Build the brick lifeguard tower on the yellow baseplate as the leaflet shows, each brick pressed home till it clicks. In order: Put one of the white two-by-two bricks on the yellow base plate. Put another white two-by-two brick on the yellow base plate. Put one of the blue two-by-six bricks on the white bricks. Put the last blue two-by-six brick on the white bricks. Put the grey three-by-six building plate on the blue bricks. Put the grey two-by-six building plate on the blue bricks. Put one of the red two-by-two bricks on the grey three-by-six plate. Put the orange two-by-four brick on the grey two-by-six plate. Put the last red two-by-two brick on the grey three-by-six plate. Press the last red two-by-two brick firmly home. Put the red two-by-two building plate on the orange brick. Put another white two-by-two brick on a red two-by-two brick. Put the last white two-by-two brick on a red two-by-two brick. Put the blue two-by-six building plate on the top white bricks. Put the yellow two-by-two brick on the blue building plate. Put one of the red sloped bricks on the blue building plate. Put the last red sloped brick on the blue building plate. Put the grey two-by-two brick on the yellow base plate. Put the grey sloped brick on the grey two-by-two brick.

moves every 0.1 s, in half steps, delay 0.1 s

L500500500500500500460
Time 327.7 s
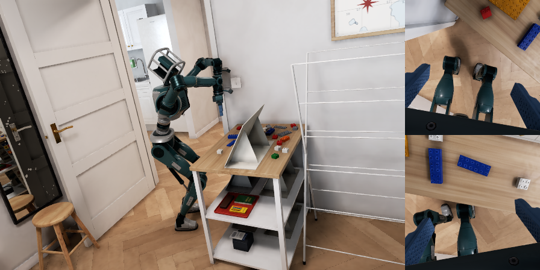C519 R507636738500600500492500400110e448566693 L513613812500600500492500400110e487564882

L488502508500500500460
L468504518500500500460
L451520529500500500460
L440544536500500500461
L445566535
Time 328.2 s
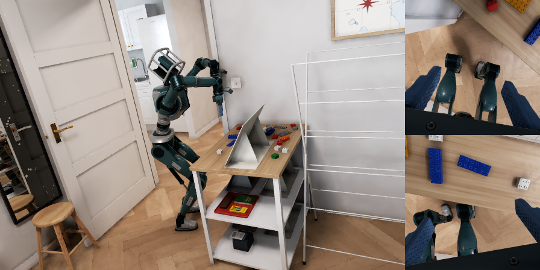C519 R507636738500600500492500400110e448566693 L506616816501600500492500400078e486564887

L455576528501500501500e497516532
L468576518e503516519
L483570511e508520509
L493548504
L499520501
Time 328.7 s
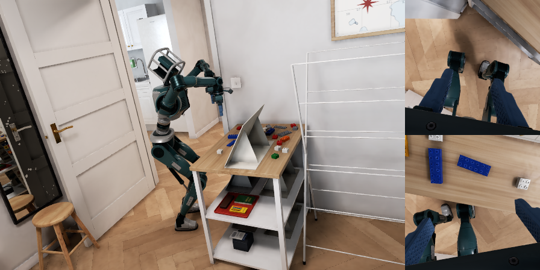C519 R507637738499600500492500400110e448566693 L497636822500600500492500400052e486568895

hold
hold
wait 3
B500499500
B499497499
B499495499
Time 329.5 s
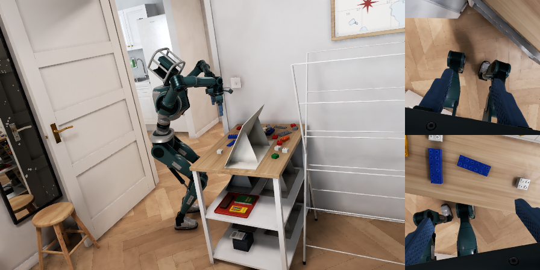C519 R507636737500600500492500400110e448566693 L497637822500600500492500400052e486569895

B499493499
B498491499
B498490498
B497488498
B497486497
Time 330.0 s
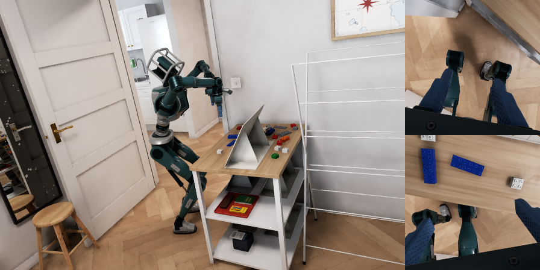C519 R505636732500600500491500400110e446566689 L495637817500600500492500400052e485569891

B497484497
B496482497
B496480497
B495479496
B495477496
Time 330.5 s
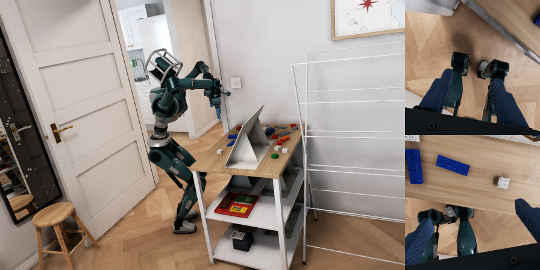C519 R501636722500600500490500400110e442566680 L493637806500600500490500400052e484569881

B495476496
B495474496
B494473495
B494472495
B494470495
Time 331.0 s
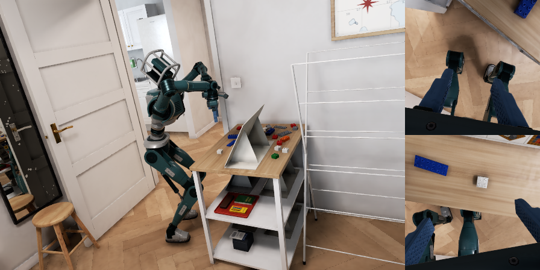C519 R496636706500600500488500401110e436566666 L488637791500600500489500401052e481569866

B493469494
B493467494
B493467494
B493466494
B492465494
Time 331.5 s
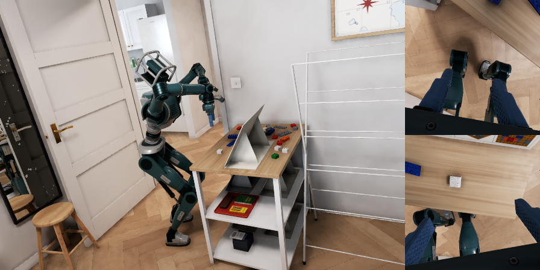C519 R488636687500600500486500401110e428566648 L483637772500600500487500401052e477569848

B492464494
B492462493
B492462493
B492461493
B492462494
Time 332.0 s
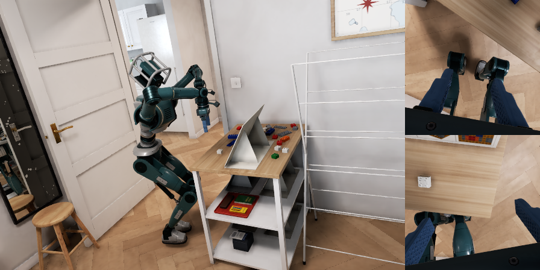C519 R479637665500600500484500401110e418566628 L476637750500600500484500401052e472569826

B491461493
B491460493
B491459493
B492460493
B492460493
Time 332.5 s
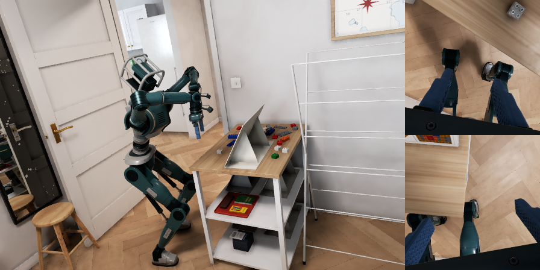C519 R469637642500600500481500402110e407566607 L468637727500600500481500402052e466569803

B491460493
B491460493
B492460493
B492460493
B491461493
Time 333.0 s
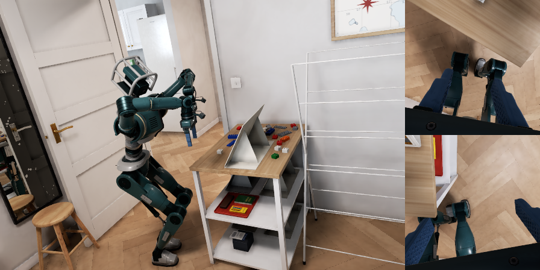C519 R458636619500600500478500402110e395566585 L459637704500600500479500402052e459569780

B491461493
L499500501 B492462493
B492463493
B492463494
B492463494
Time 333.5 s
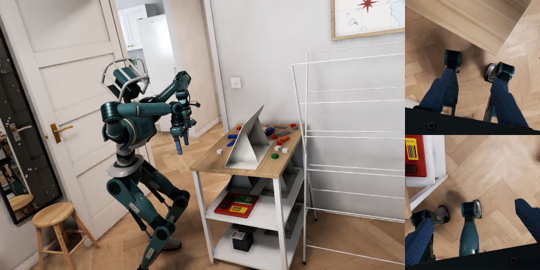C519 R447637597500600500476500403110e382566565 L450637682500600500476500403052e452569758

B492464494
B493465494
B493467494
B493468494
B493469494
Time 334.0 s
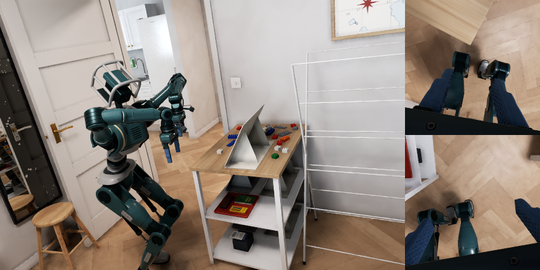C519 R436637577500600500474500404110e371566546 L441637662500600500474500403052e445569738

B494470495
B494472495
B494473495
B495474495
B495476496
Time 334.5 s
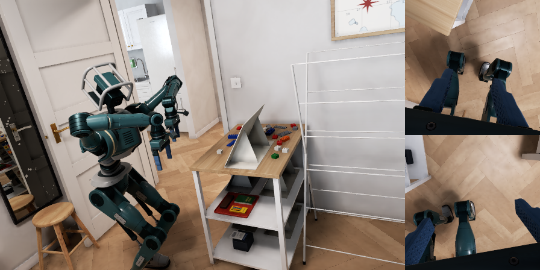C519 R427636561500600500472500404110e361566531 L434637646500600500472500404052e439569721

B495477496
B495479497
B496481497
B497483497
B497484497
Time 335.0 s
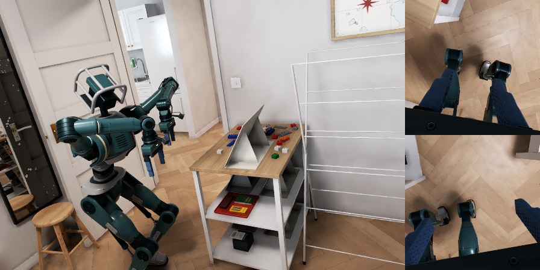C519 R420636549500600500470500405110e353566520 L428637634500600500471500404052e434569709

B497486497
B497488498
B498489498
B498491499
B499493499
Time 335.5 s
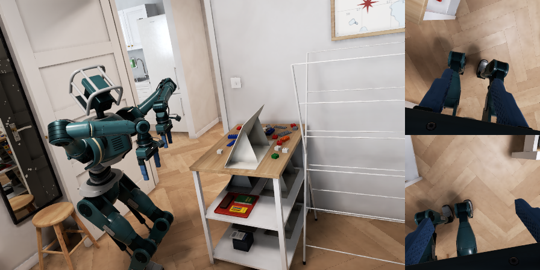C519 R416636542500600500469500405110e348566513 L425637627500600500470500405052e431569701

B499496499
B499497499
hold
B503499500
B509499500
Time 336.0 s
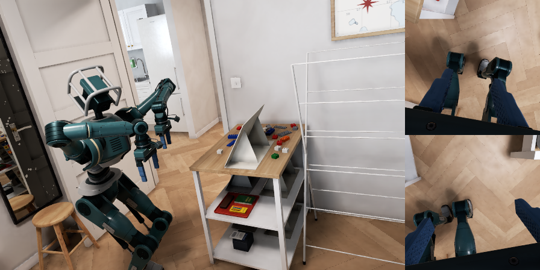C519 R414636541500600500469500405110e347566511 L423637625500600500470500405052e430569699

B514497500
B519495500
B525494500
B530494500
B535493500
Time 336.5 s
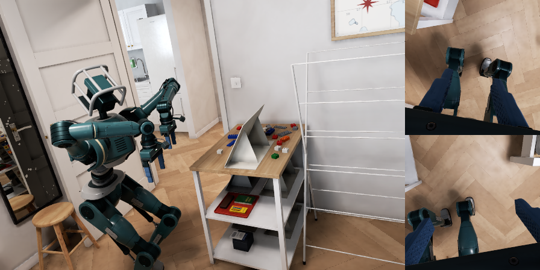C519 R423636535500600500469500405110e354566507 L432637620500600500470500405052e438569695

B539491499
B544490499
B548489500
B552488500
B556488500
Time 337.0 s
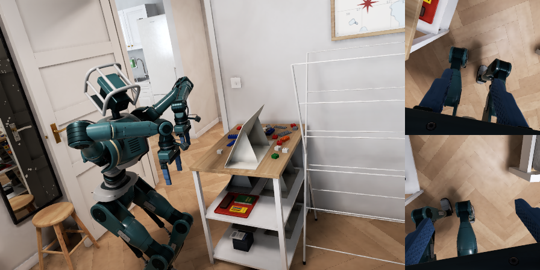C519 R444636523500600500469500405110e374566495 L454637608500600500470500405052e458569683

B559487499
B562486499
B564486499
B566485500
B568485500
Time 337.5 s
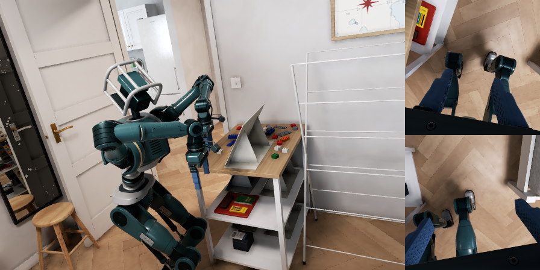C519 R474636506500600500469500405110e403566478 L484637590500600500469500405052e487569666

B570484499
B571484499
B572484500
B572484500
B571484499
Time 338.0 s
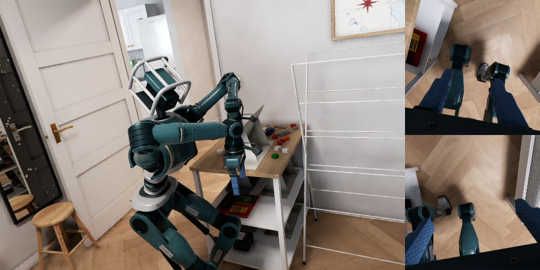C519 R508636486500600500469500405110e437566458 L518637570500600500469500405052e521569646

B571484499
B570485499
B568485500
B566485500
B563486499
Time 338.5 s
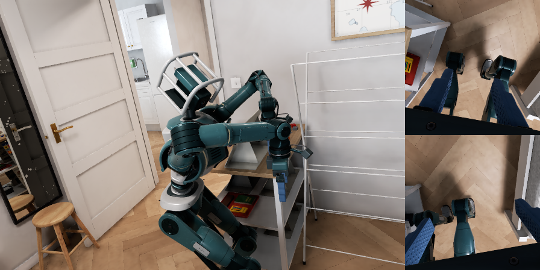C519 R542637465500600500469500405110e471566438 L552637550500600500469500405052e556569625

B560487499
B557487500
B554488500
B551489499
B546490499
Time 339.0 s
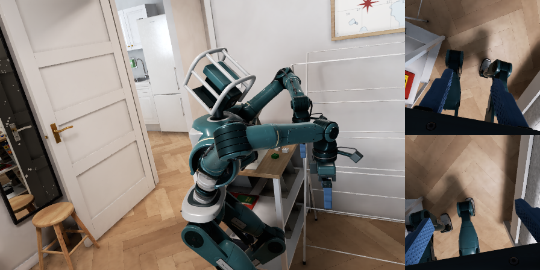C519 R570637449500600500468500405110e500566421 L580637533500600500469500405052e585569608

B542491500
B537492500
B532493500
B528494500
B523495500
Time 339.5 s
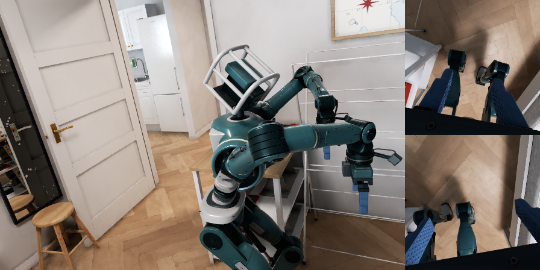C519 R589637438499600500468500405110e519566410 L599637522500600500469500405052e604569597

B517496500
B511497500
B506498500
hold
hold
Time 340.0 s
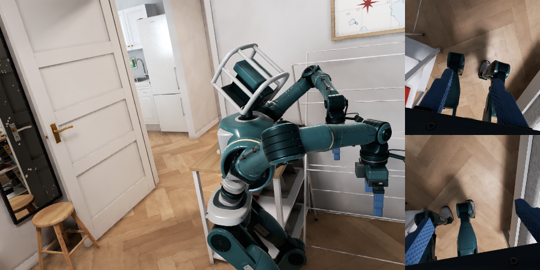C519 R595637434499600500468500405110e527566405 L605637519500600500469500405052e612569592

hold
Le507514502
Le521540502
Le530558503
Le530564500
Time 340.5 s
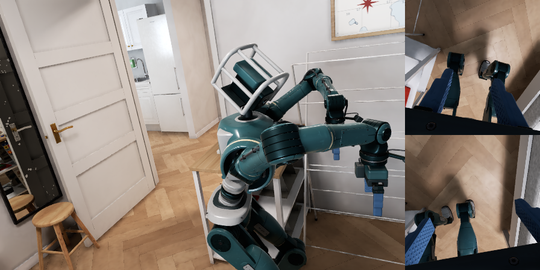C519 R594636434500600500468500405110e527566405 L604637519500600500469500405052e614573593

Le526564495
Le523566492
Le520566490
Le518566487
L499500499e515566481
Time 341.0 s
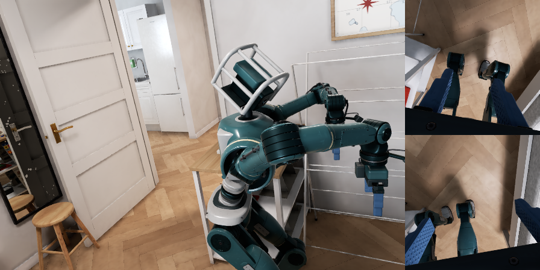C519 R595636434500600500468500405110e527566405 L605637519500600500469500405052e621591591

Le512568478
Le508554482
hold
hold
L494502500499500501500
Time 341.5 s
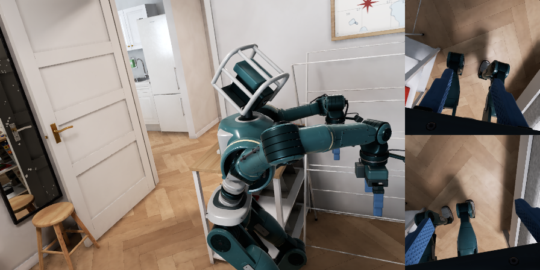C519 R595637434500600500468500405110e527567405 L605637519500600500469500405052e623605587

L475512499489504515500e496506520
L450522499479510530500e492520545
L439536510471514540500
L440550523470516541500
L456562538473516536500
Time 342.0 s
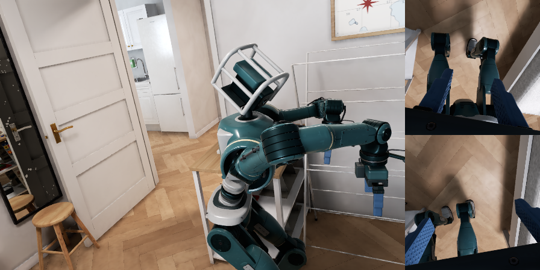C519 R594637434500600500468500405110e527566405 L594643520477596485464477410052e622611596

L475572550476512527500e445574597
L495574556484510518500e440560594
L506574560488508511500e439534584
L516576559493506504500
L522576559496506501500
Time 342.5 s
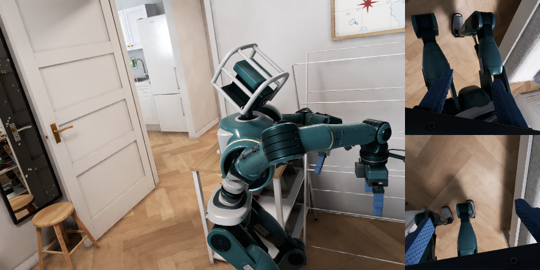C519 R595636434500600500468500405110e527566405 L591663534457586473462455419052e608628621

L527574559499504499500
L531574561500504494500
L536572562503504489500
L540568564508504485500
L545558570512504478500
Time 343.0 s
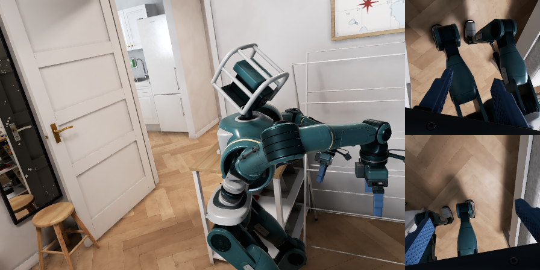C519 R594636434500600500468500405110e527566405 L600683551460588474456457421052e596628634

L546542577515506469500
L536512586521508464500
L520484593523510463500
L502466593520512468500
L483462591515510478500
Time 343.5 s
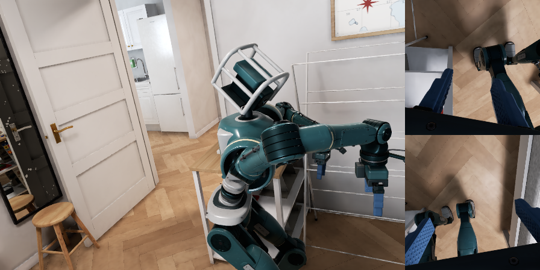C519 R595637434500600500468500405110e527566405 L609687574487599492441486420052e586620644

L475468591509510486500
L472474591507510490500
L472480594505508493500e402420517
L471486595504508496500e399428509
L472492594503508497500
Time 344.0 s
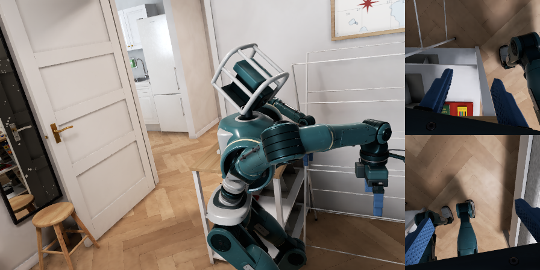C519 R595636434500600500468500405110e527566405 L602680600499600500433499425052e561599653

L472494594501508499500
L473498595501508499500
L473500595501508499500
L473502595500506500500e441470483
L473504595500506500500e451482485
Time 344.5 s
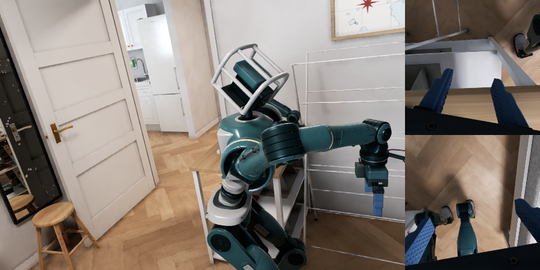C519 R595636434500600500468500405110e527566405 L595679626501600501428501431052e539583650

L476506595500508500500e462488489
L476506595500508500500e471496492
L475508594500506500500e476502495
L476508592500506500500e482508498
L480508584500506500500e490510501
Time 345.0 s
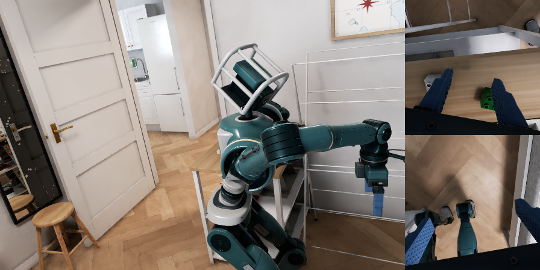C519 R595636434500600500468500405110e527566405 L588681652501600500424501435052e529580648

L481506574500504500500e491512502
L485506560501504501500e496516504
L488504546501504501500
L495502524
L498500507500500500500
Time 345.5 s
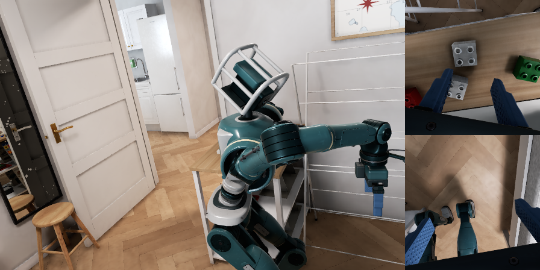C519 R595637434500600500468500405110e527567405 L585683669501600500421501438052e526584648

hold
hold
L498502518
L496502534
L496502537500502500500
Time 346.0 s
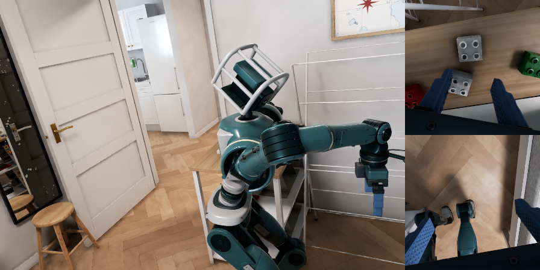C519 R595637434500600500468500405110e527567405 L584683672501600500422501438052e526585648

L497502532
L498502518
L498500507
hold
hold
L500514500500504500500
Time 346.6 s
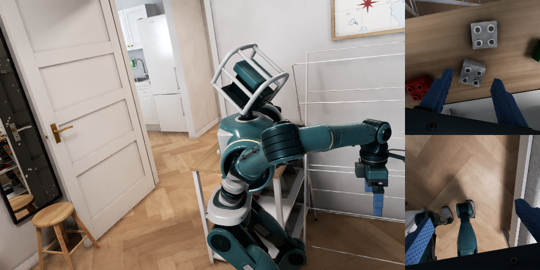C519 R595636434500600500468500405110e527567405 L584683677501600500421501439052e527587649

L500528503500508500500
L501530501
L500526500503502500500
L500516500
L500510500500500500500
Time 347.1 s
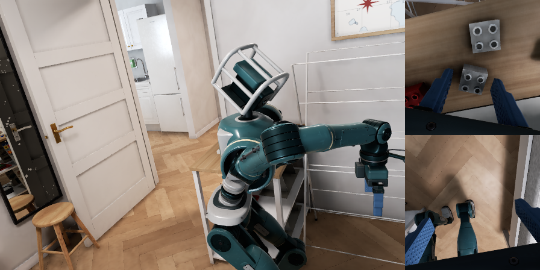C519 R595636434500600500468500405110e527567405 L584689678501600501419501442052e529589651

hold
hold
L500500500500500500460
L500500500500500500460
L500500500500500500460
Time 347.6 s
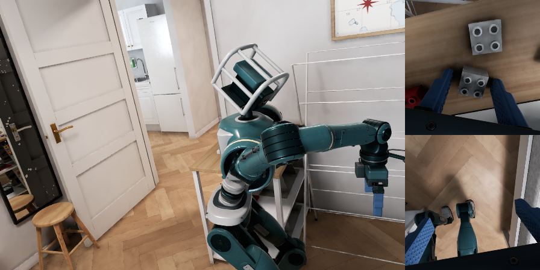C519 R595636434500600500468500405110e527567405 L584690678501600501419501442048e530590651

L500500500500500500461
hold
hold
L500496500
L501474499
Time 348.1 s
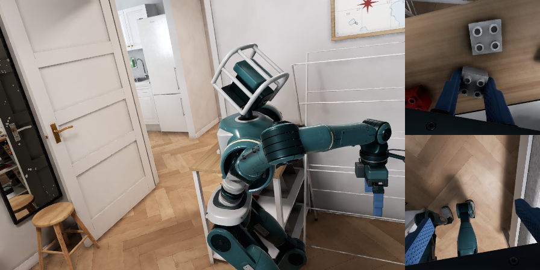C519 R595636434500600500468500405110e527567405 L584690678501600501419501442030e530590651

L502450493
L510440469
L521444443
L524458426
L522472415
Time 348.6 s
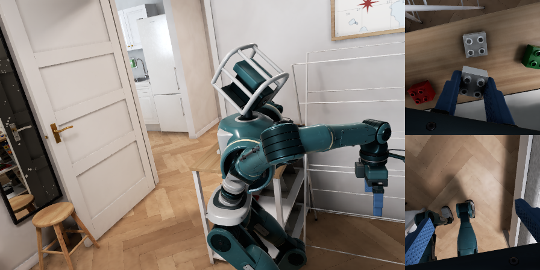C519 R594636434500600500468500405110e527567405 L586678671501600501419501442030e526583648

L507484407
L488492408
L465500415
L448508423
L436516436e461484476
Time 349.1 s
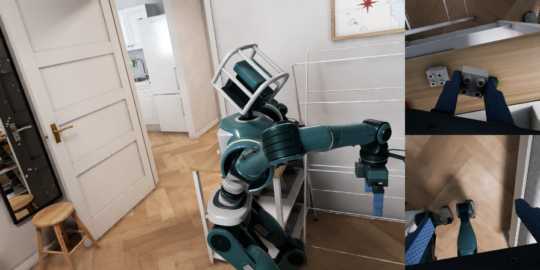C519 R595637434500600500468500405110e527567405 L585674647501600501419501442030e523576644

L434524446
L445536461
L463536474
L495506480
L525472477
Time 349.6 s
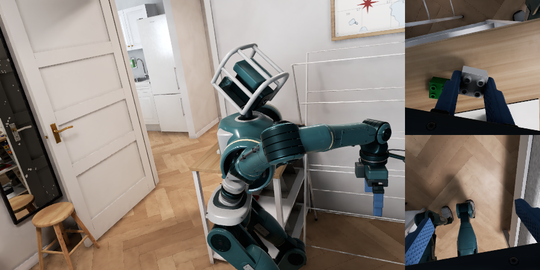C519 R594637434500600500468500405110e527566405 L570682634501600501419501442030e517573640

L554458467
L574462459e541516527
L583470451e558528536
L584474447e571532538
L583478443e583538537
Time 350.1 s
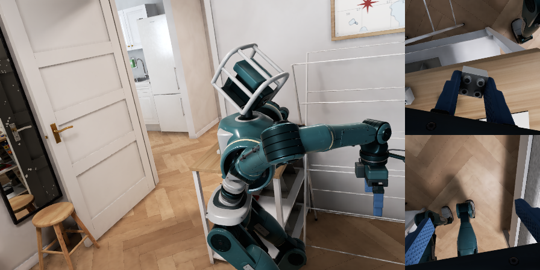C519 R594637434500600500468500405110e527566405 L584673624500600501419501442030e526575644

L580480440e589546535
L576482435
L571484429
L564484422
L554486414
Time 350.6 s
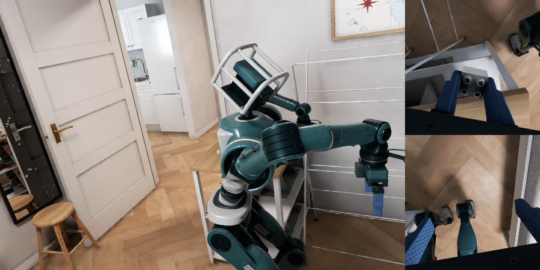C519 R594636434500600500468500405110e527566405 L605667607500600501419501442030e551588652

L542488410
L532490405
L521492402
L510492398
L497494397
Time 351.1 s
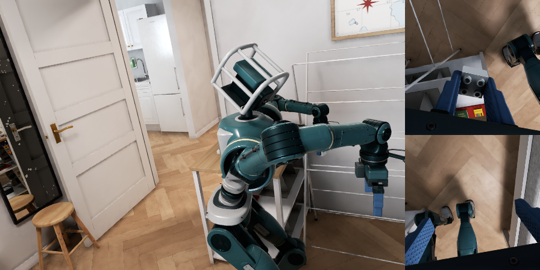C519 R595636434500600500468500405110e527566405 L616663581500600501419501442030e580613647

L489496396e594560419
L484498397e587532417
L480498399e580506418
L474500401e573486417
L473502405e564478419
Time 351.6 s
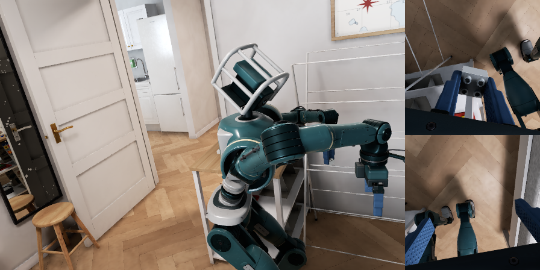C519 R595636434500600500468500405110e527566405 L612662553500600501419501442030e605626625

L476508421e547492427
L480514437e532498440
L487510466e517494471
Le505496493
L500500500
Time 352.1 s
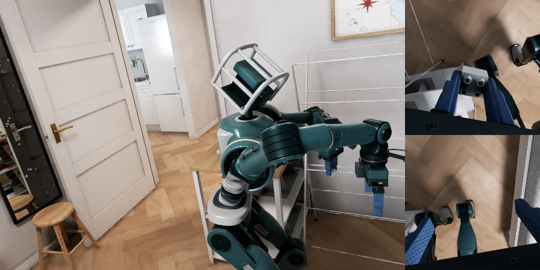C519 R595636434500600500468500405110e527566405 L606664535500600501419501442030e617623607

hold
hold
hold
Le501486501
Le504464507
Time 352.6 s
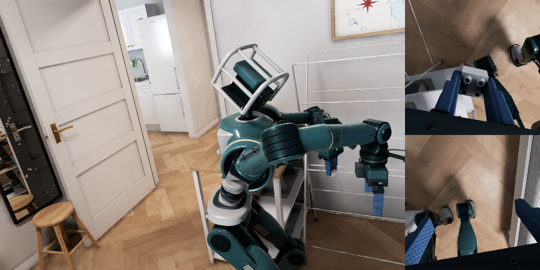C519 R595636434500600500468500405110e527566405 L606664535500600501419501442030e617623607

Le504452507
Le504444507
Le503444500
Re500500500 Le501446501
Le500446500
